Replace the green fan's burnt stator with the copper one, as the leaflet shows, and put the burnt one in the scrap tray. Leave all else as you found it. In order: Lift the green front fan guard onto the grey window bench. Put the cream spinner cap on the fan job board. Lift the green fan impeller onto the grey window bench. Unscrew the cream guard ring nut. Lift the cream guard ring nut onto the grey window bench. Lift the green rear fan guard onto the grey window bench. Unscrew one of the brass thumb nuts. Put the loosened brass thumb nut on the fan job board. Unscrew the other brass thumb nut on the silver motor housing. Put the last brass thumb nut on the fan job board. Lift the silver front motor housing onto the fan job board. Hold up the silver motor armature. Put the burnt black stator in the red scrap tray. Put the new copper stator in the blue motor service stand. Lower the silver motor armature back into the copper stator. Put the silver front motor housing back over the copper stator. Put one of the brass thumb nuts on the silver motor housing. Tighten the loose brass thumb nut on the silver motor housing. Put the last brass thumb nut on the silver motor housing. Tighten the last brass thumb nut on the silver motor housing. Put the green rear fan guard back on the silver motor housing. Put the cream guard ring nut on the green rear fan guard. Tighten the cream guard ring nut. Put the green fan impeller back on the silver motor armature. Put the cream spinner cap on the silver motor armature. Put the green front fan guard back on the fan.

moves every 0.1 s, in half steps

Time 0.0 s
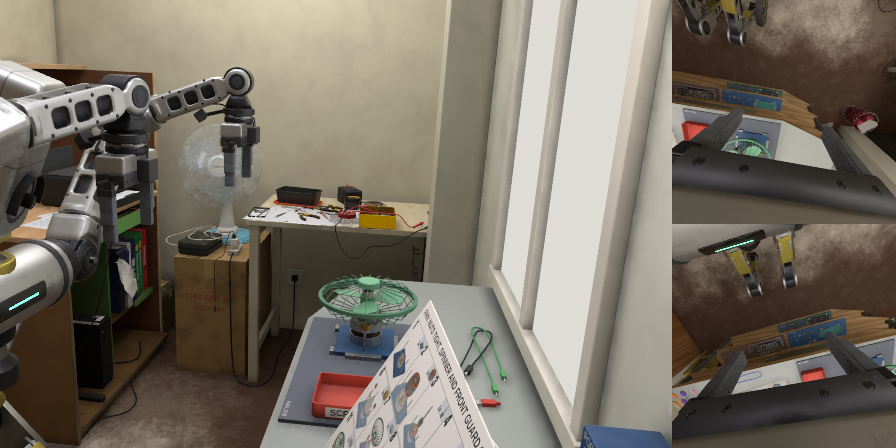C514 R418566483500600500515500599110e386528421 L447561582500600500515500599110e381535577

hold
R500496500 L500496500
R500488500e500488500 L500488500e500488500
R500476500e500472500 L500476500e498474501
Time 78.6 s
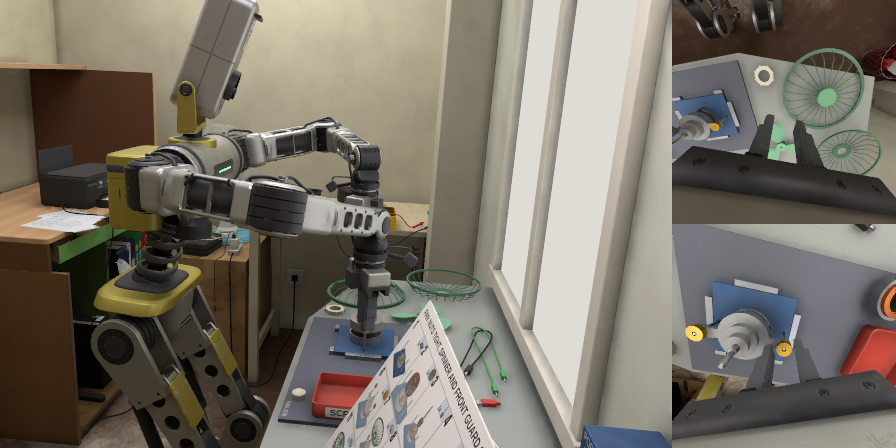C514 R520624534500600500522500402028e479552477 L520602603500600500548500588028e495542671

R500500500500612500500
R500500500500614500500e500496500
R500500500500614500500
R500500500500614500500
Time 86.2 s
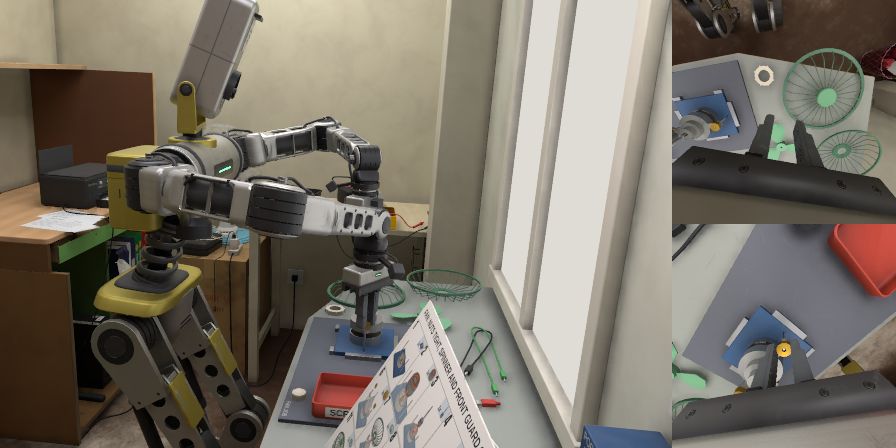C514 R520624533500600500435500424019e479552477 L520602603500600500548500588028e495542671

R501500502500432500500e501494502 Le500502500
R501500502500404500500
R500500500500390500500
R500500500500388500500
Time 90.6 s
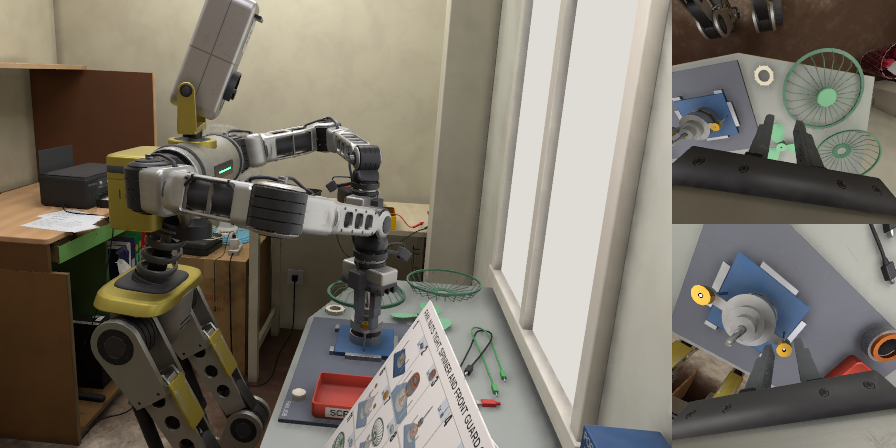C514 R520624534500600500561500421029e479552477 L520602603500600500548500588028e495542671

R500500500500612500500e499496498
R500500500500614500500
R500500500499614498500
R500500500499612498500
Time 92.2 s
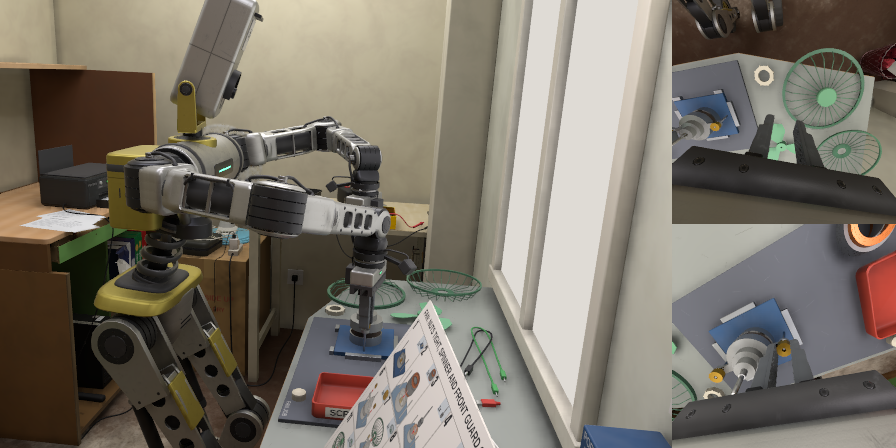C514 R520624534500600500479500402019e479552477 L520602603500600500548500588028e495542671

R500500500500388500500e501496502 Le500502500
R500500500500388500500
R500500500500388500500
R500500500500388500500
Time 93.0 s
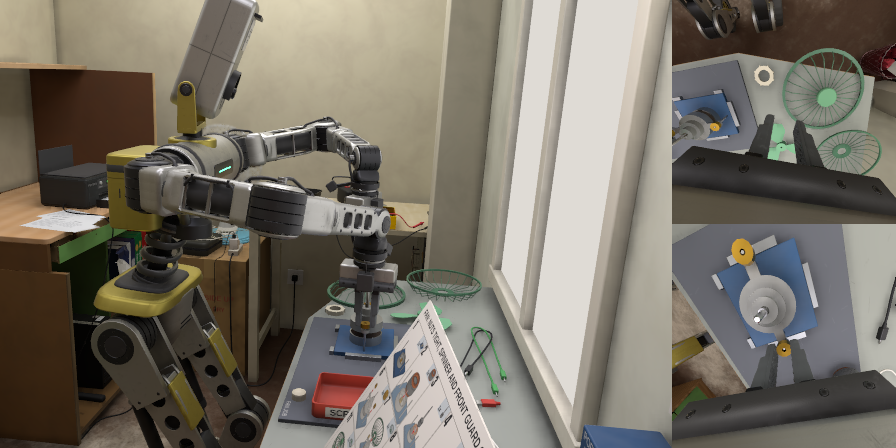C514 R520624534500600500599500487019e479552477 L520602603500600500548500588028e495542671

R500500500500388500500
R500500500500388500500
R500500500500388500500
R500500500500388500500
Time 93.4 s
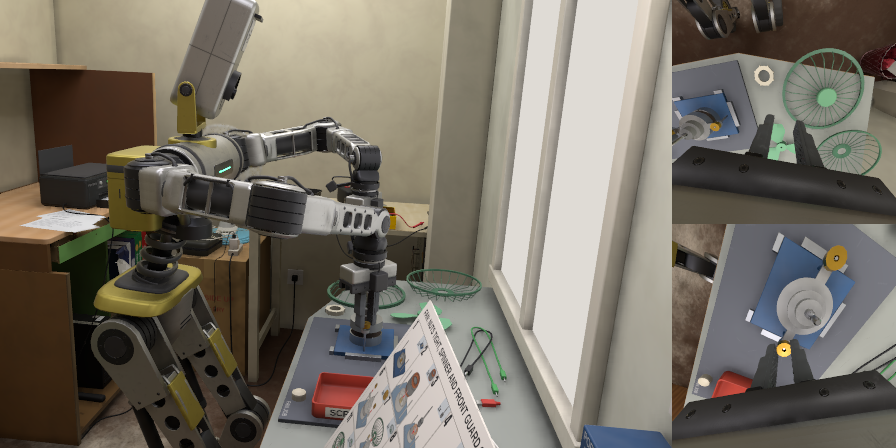C514 R520624534500600500576500564019e479552477 L520602603500600500548500588028e495542671

R500500500500388500500
R500500500500388500500
R500500500500388500500e501496502
R500500500500388500500
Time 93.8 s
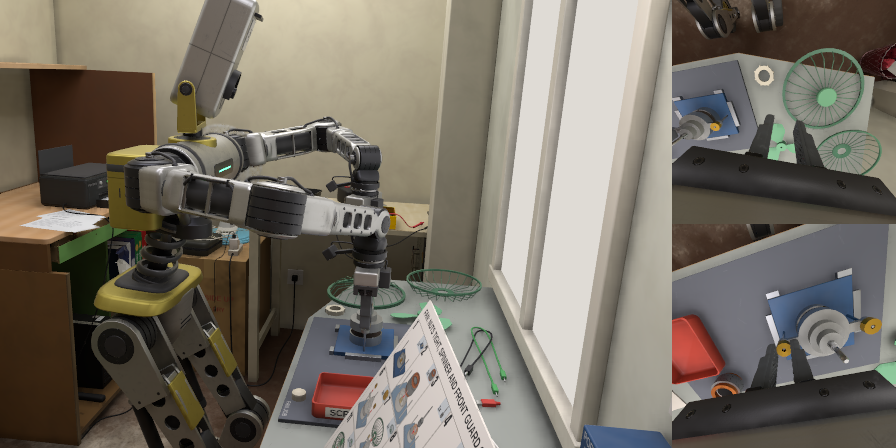C514 R520624534500600500504500600019e479552477 L520602603500600500548500588028e495542671

R501500502498388501500
R501494502498388501500
R501490502500396500500
R500492500502434499500
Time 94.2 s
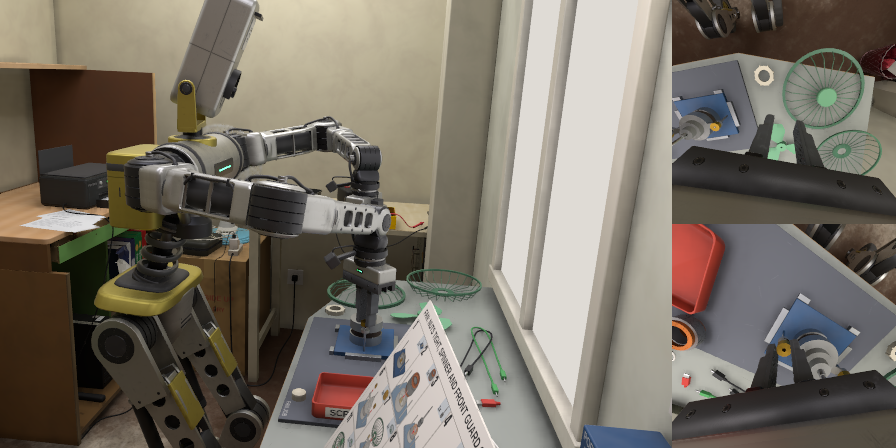C514 R520623534500600500434500575019e479552477 L520602603500600500548500588028e495542671

R500496500500474500500
R500498500500496500500
hold
R500498500 L500500497
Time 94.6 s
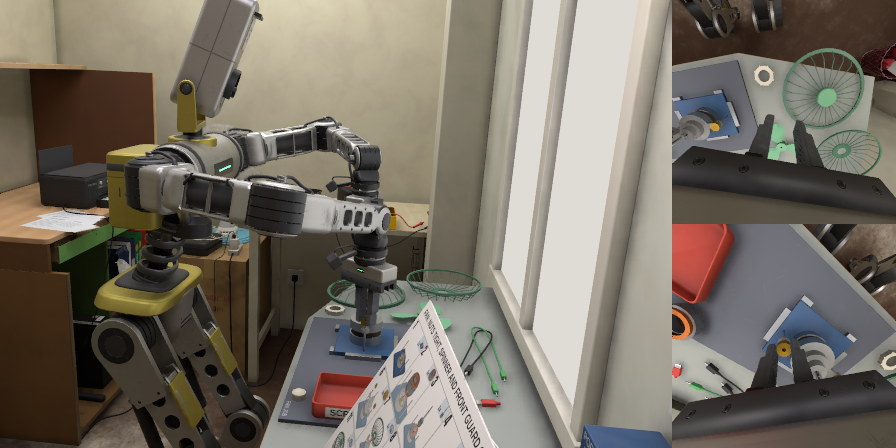C514 R520623534500600500430500572019e479551477 L520602603500600500548500588028e495542671

R499484496500502500500 L502504477
R497474487500504500500 L503510453
R494488464500510500500 L505518427
R490514444500518500500 L507522407
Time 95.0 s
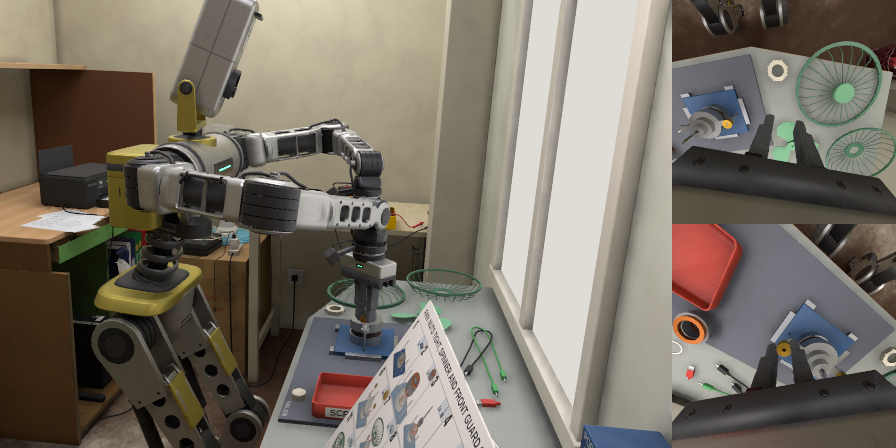C514 R519620529500600500434500575019e476550474 L521605592500600500548500588028e500542663

R487550430500522500500 L508526396
R487576430500522500500e468528464 L508530393
R491578448500516500500e482526481 L508534398
R496564473500510500500e491528492 L507534410
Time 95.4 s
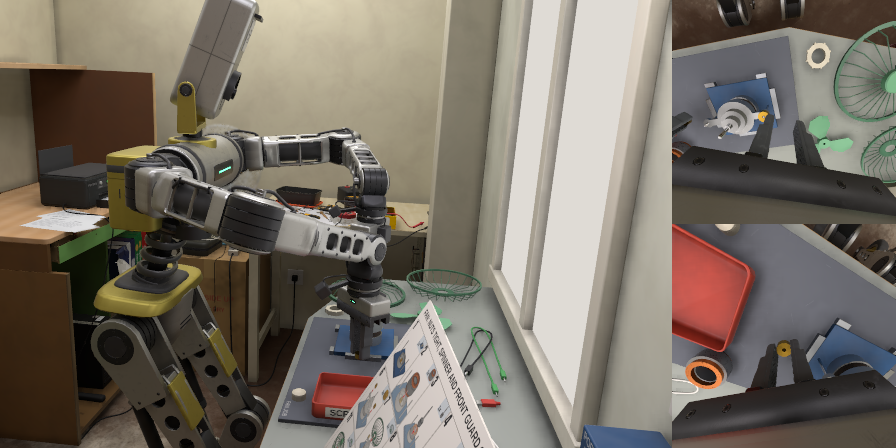C514 R517634516500600500445500584019e470555467 L522612569500600500548500588028e507546641

R498546488e497524500 L505532437
R499534498e505514506 L504530461
Re503506503 L502520483
R501504502
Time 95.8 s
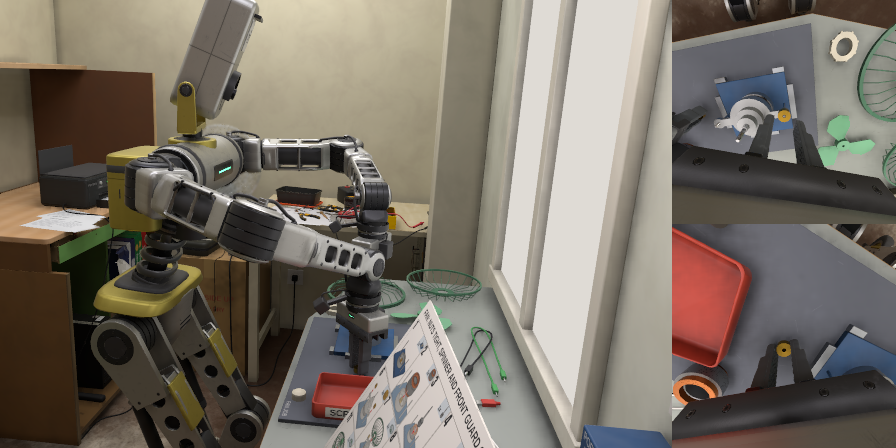C514 R517640516500600500446500584019e470558467 L523617562500600500548500588028e508550631

hold
L500500500
hold
hold
L500520500
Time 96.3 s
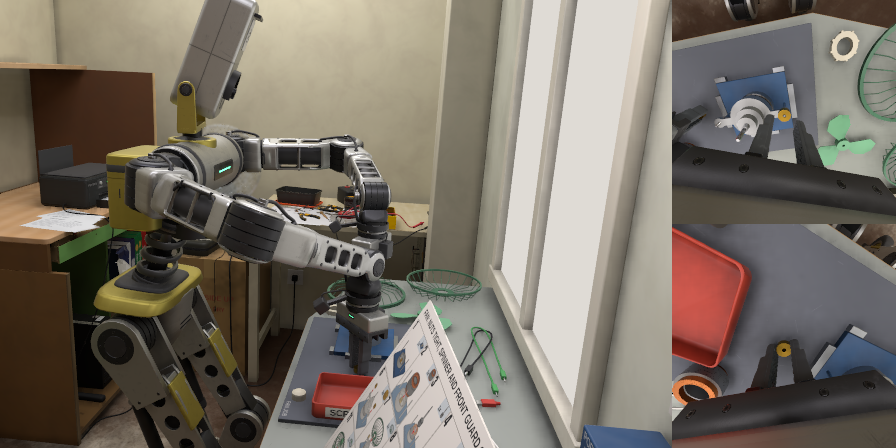C514 R517640516500600500446500584019e470558467 L523617562500600500548500588028e508550631

L501540502
L501544502
L502532499
L500518500
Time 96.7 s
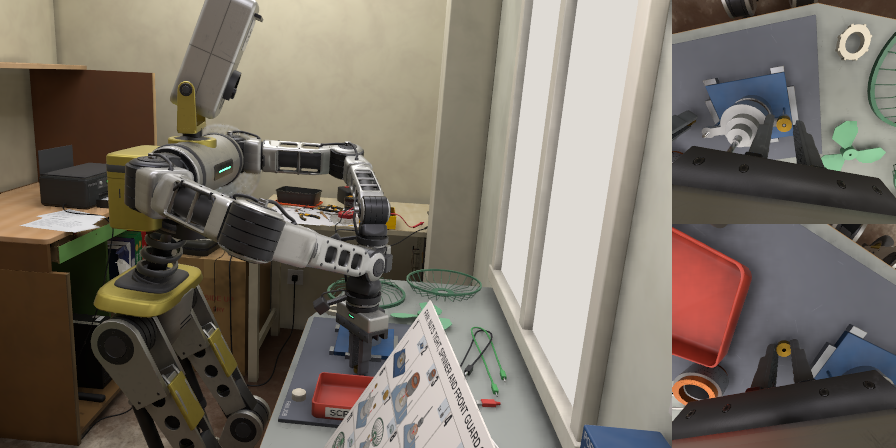C514 R517640516500600500446500584019e470558467 L523625562500600500548500588028e509554631

L500506500
hold
hold
R500500500
L500500500
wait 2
R500500500500500500526 L500500500500484500486
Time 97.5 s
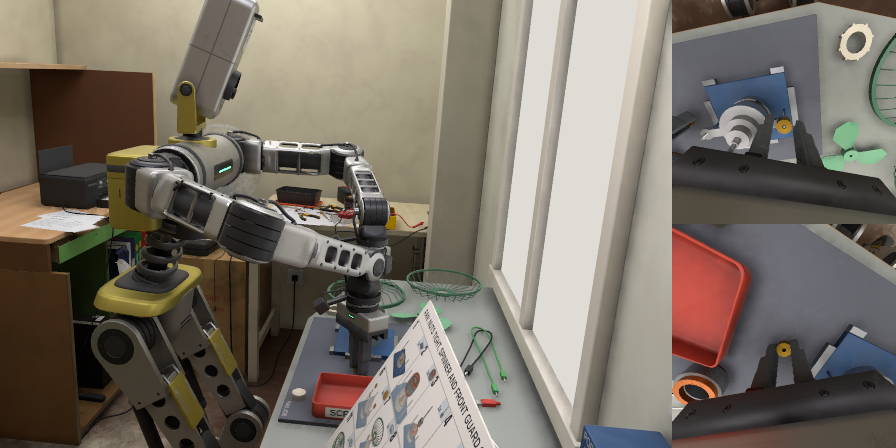C514 R517640516500600500446500584019e470558467 L523625562500600500548500588028e509554631

L502500499500464500500
L502500499500432500500
R500496500 L502500499500404500500
R500478497 L500500500500390500500
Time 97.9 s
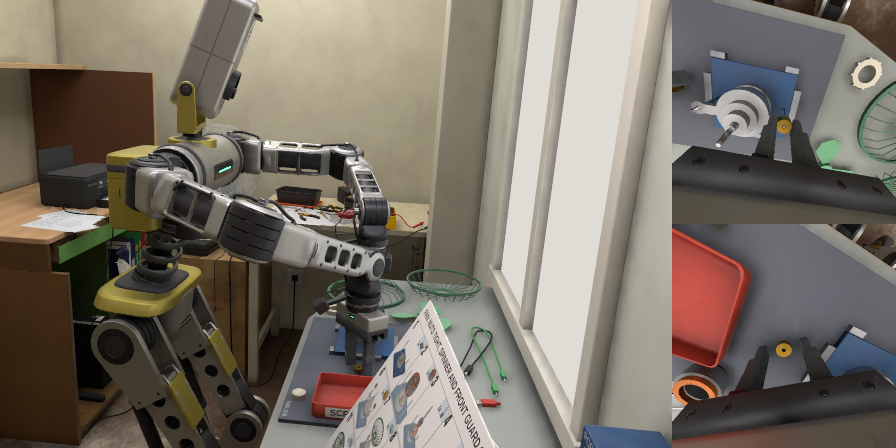C514 R517640516500600500446500584045e470558467 L523625562500600500503500600019e509554631

R501454494500504500500 L500498500500388500500
R493432482500518500500 L500498500500386500500
R485416466500532500500 L500498500500386500500
R480410450500544500500 L500498500500388500500
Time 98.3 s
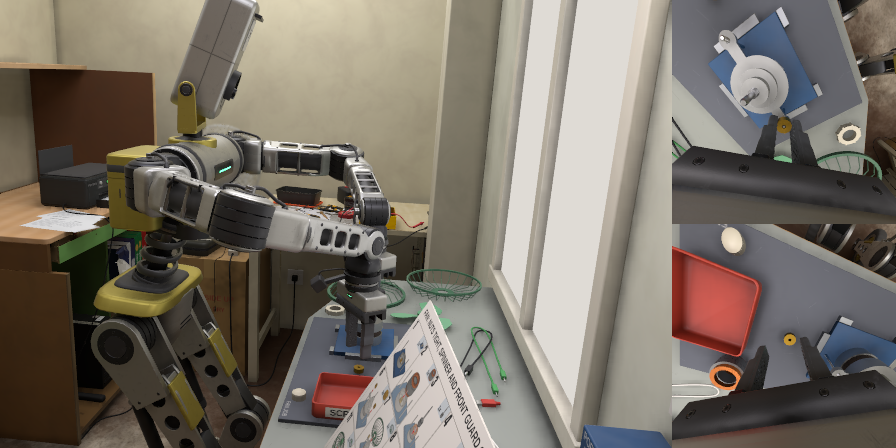C514 R515626512501600500457500590045e466552462 L523625562500600500428500570019e509555631

R478410441500552503500 L500498500500388500500e500494503
R475414438500554503500 L500498500500388500500
R475422440500552500500 L500498500500388500500
R480438450500544500500 L500498500500388500500
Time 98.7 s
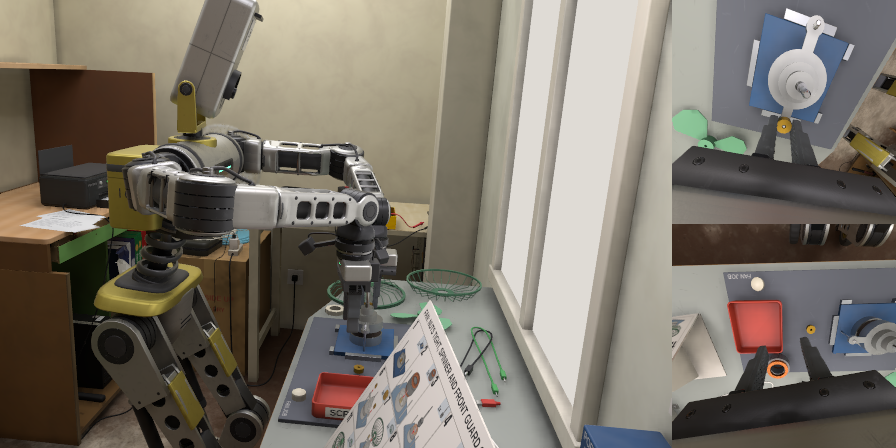C514 R510608499501600500494500600045e454545454 L523625562500600500400500494019e509554631

R485456463500534500500 L500498500500388500500
R495478481498518501500 L500498500500388500500
R498494494 L500498500500386500500e500494500
L500498500500386500500
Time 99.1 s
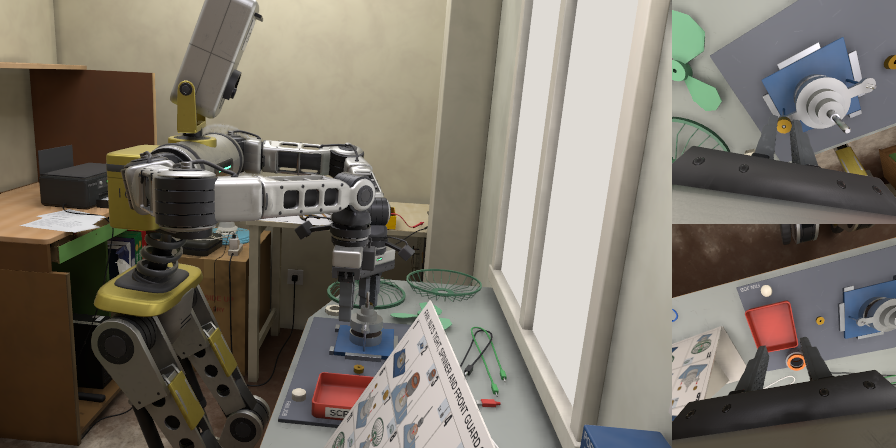C514 R508602494500600500510500599045e450544452 L523625562500600500437500422019e509554631

R500502500500500500500 L500498500500388500500
L500498500500388500500
L500498500500388500500
L500498500500388500500
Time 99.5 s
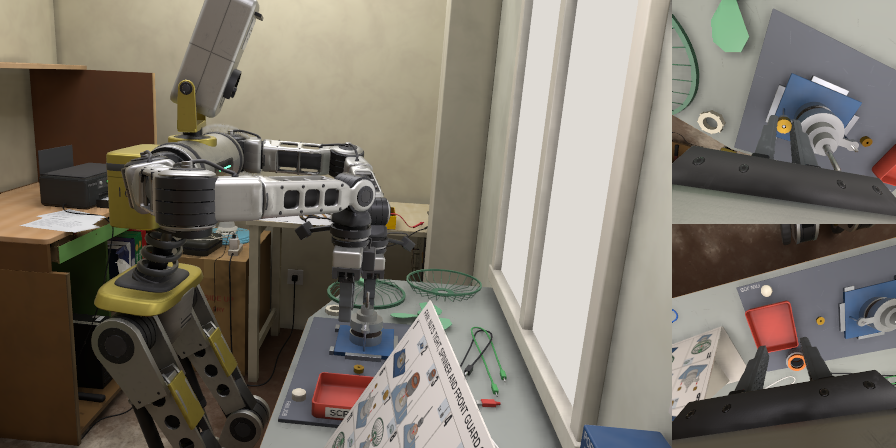C514 R508602494500600500510500599045e450544452 L523625562500600500515500401019e509554631

Re501500502 L500498500500388500500e500494497
L500498500500388500500
L500498500500388500500
L500498500500386500500
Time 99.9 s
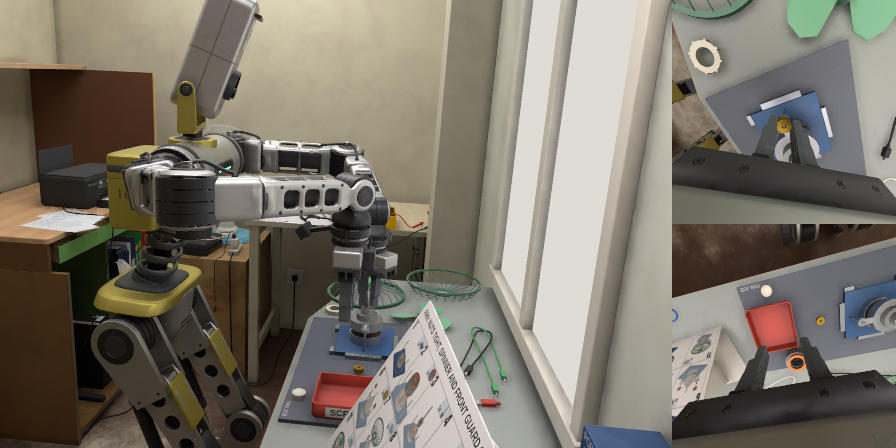C514 R508602494500600500510500599045e450544452 L523625562500600500583500444019e509554631

L500498500500394500500
L500498500500434500500
L500498500500476500500
hold
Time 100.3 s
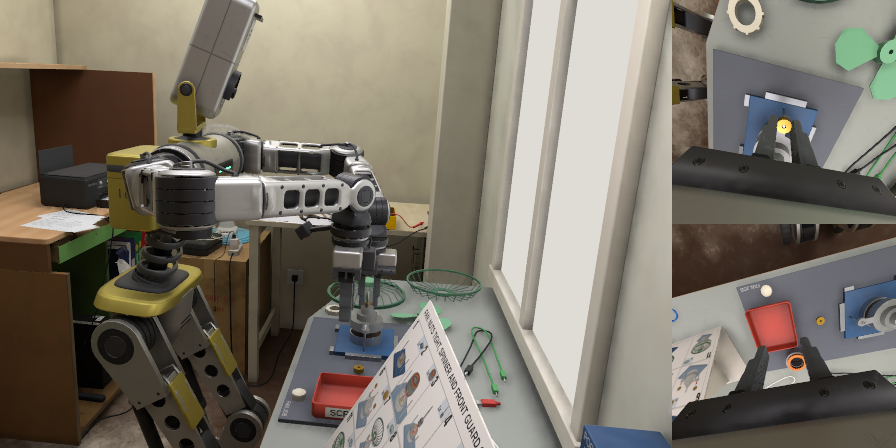C514 R509602494500600500510500599045e450544452 L523625562500600500600500491019e509554631

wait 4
L502496499
hold
hold
L500496500500514500510
L500496500500536500509
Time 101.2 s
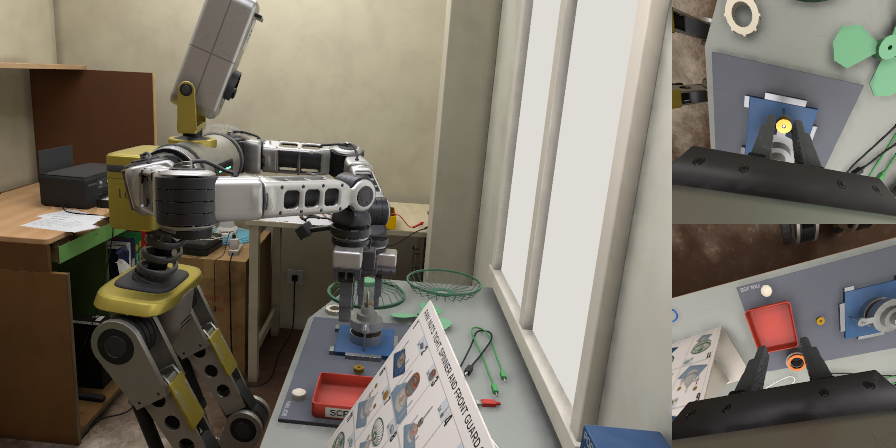C514 R508602494500600500510500599045e450544452 L523625562500600500599500484029e509554631

L500496500500572500500
L500502500500602500500
L500502500500616500500
L500502500500620500500
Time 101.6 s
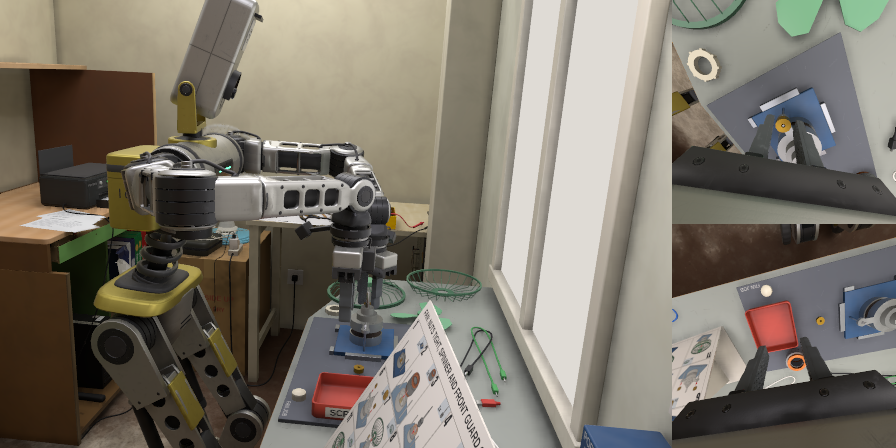C514 R508602494500600500510500599045e450544452 L523625562500600500562500421028e509554631

L500500500500622500500
L500500500500622500500e500494500
L500500500500620500500
L500500500500620500500
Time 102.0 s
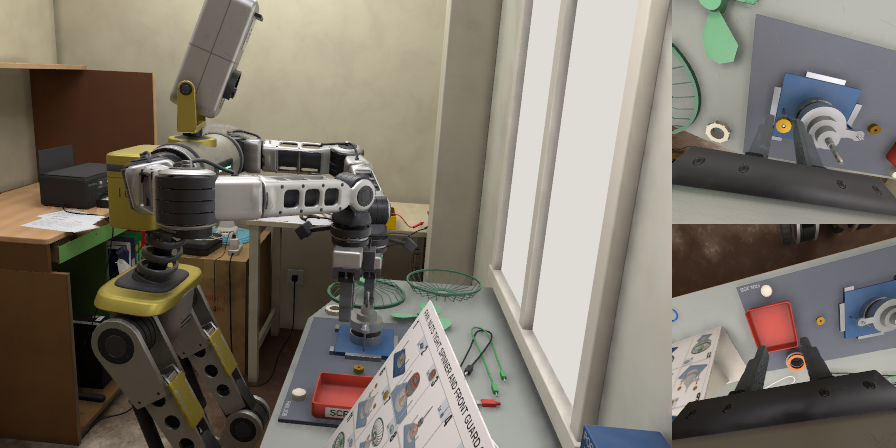C514 R508602494500600500510500599045e450543452 L523625562500600500477500403028e509554631

L500500500500622500500
L500500500500622500500
L498500501500620500500
L500500500500620500500
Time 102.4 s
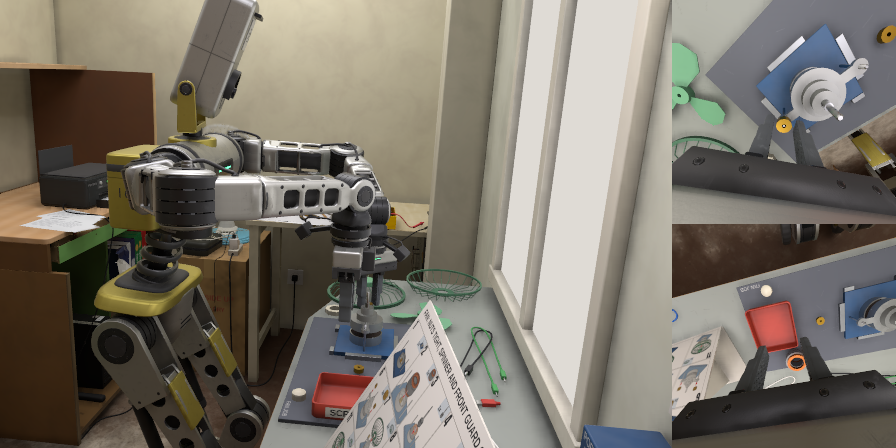C514 R508602494500600500510500599045e450543452 L523625562500600500410500457028e509554631

L500500500500620500500
L500500500500622500500
L500500500500622500500
L500500500500620500500
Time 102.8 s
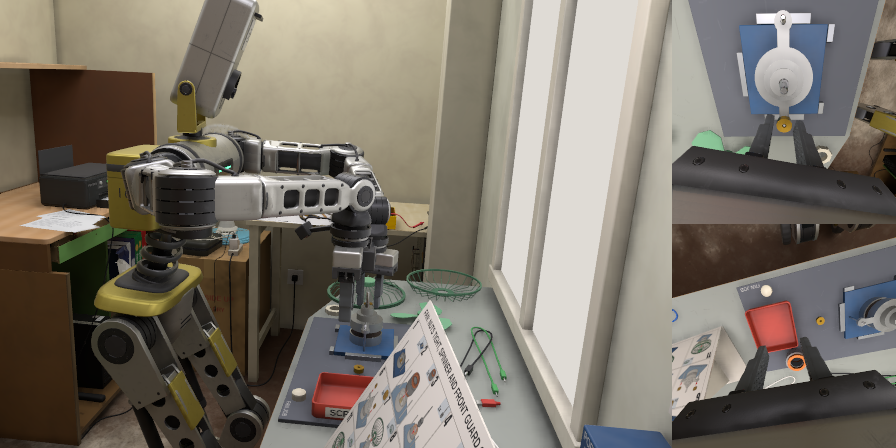C514 R508602494500600500510500599045e450543452 L523625562500600500410500543028e509554631

L500500500500620500500
L500500500500620500500
L500500500500622500500
L500500500500622500500e500494500
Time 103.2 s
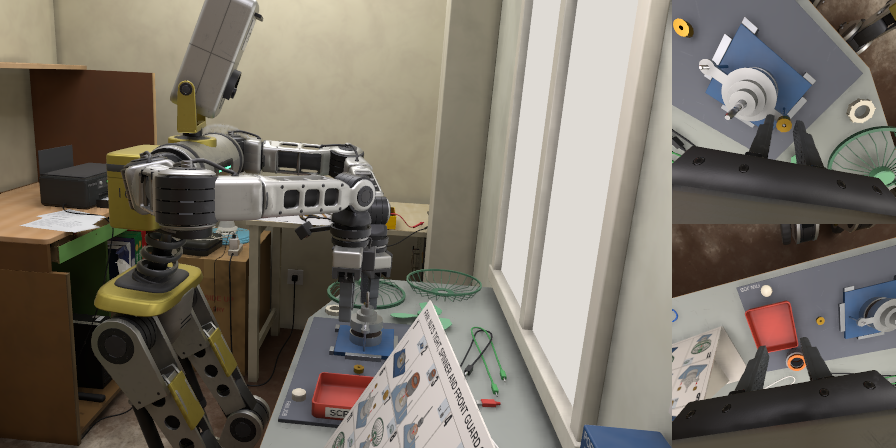C514 R508602494500600500510500599045e450543452 L523625562500600500478500597028e509555631

L500500500500620500500
L499500498500620500500
L500500500500620500500
L500500500500614500500
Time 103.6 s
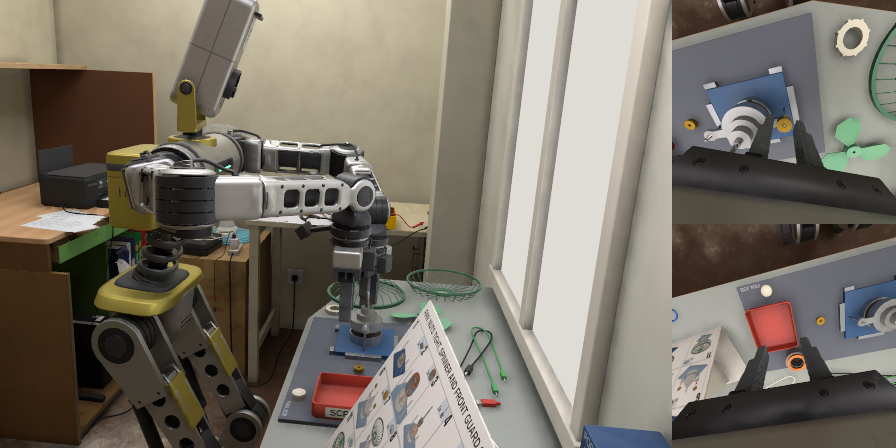C514 R508602494500600500510500599045e450543452 L523625562500600500561500579028e509554631

L500500500500572500500
L500500500500526500500
hold
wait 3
L500502500
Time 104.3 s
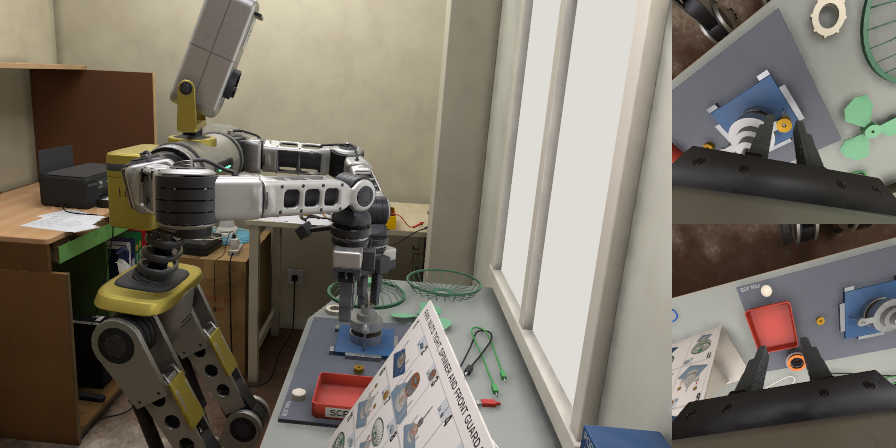C514 R508602494500600500510500599045e450543452 L523625562500600500576500565028e509554631

hold
hold
hold
L500500500500486500486
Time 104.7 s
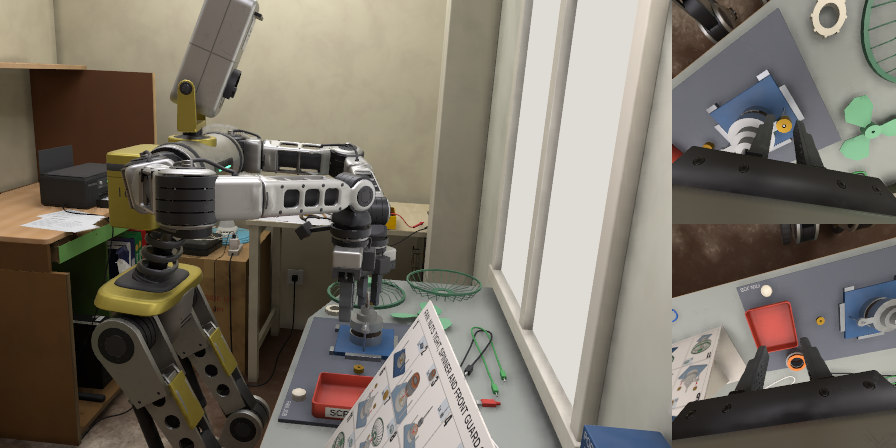C514 R508602494500600500510500599045e450543452 L523625562500600500576500565028e509554631

L500500500500464500500
L500500500500428500500
L500500500500398500500
L500500500500382500500e500496500
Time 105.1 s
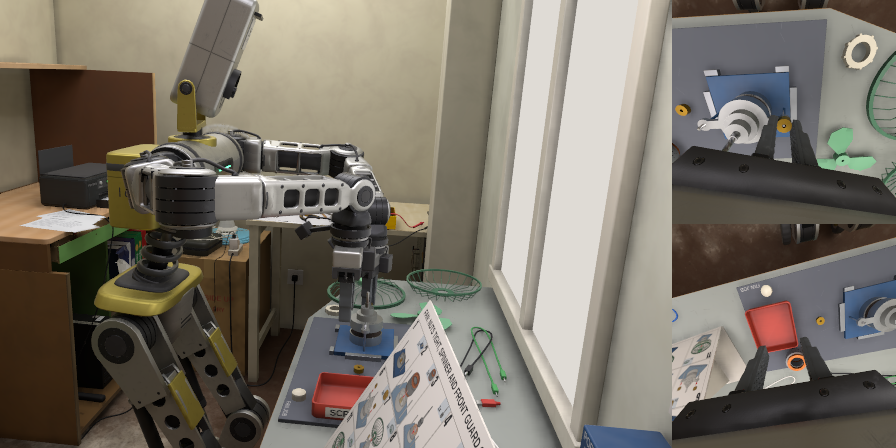C514 R508602494500600500510500599045e450543452 L523625562500600500527500596019e508555631

L500500500501378502500
L500500500501380502500
L500500500500380500500
L499500498500380500500
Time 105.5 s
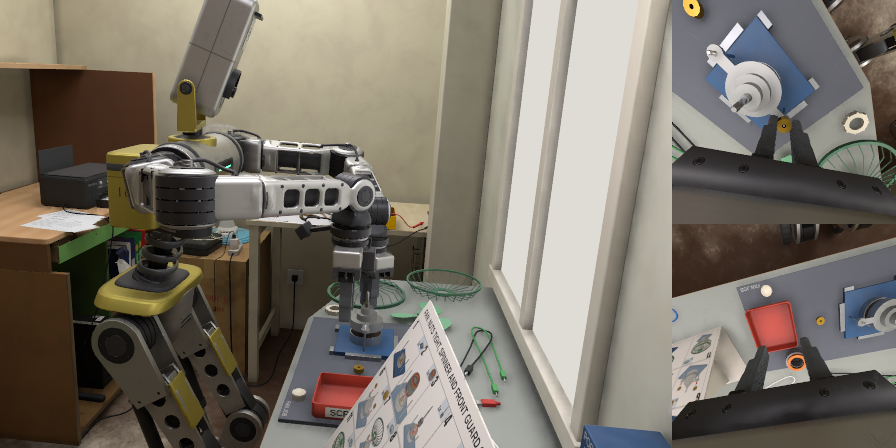C514 R508602494500600500510500599045e450543452 L523625562500600500442500581019e509555631

L499500498500378500500
L500500497500378500500e500494500
L502500499500380500500
L502500499500380500500
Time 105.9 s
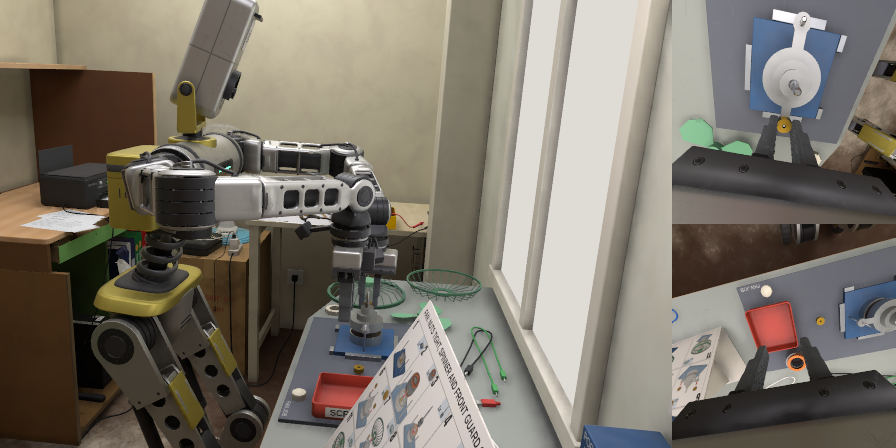C514 R508602494500600500510500599045e450544452 L523625562499600500400499506019e509554631

L500500500499378498500
R500500500 L500500500500378497500
L500500500500380500500
L500500500500380500500
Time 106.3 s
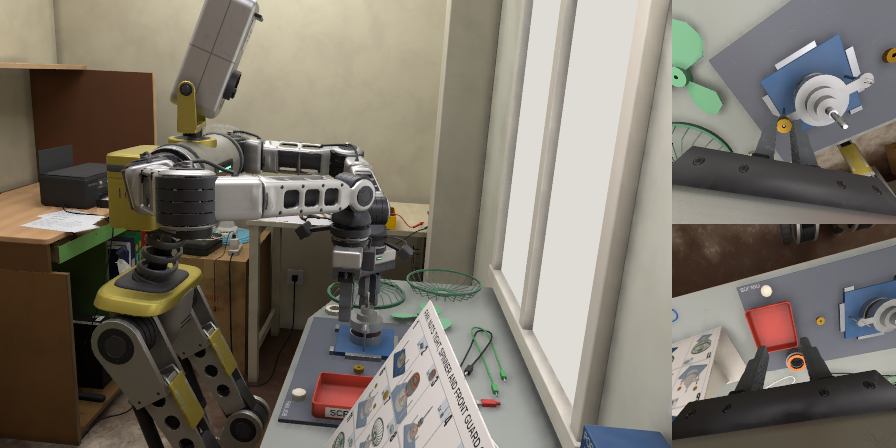C514 R508602494500600500510500599045e450544452 L523625562500600500433500426019e509554631

L500500500500378500500e500494500
L500500500500378500500
L500500500500380500500
L500500500500380500500
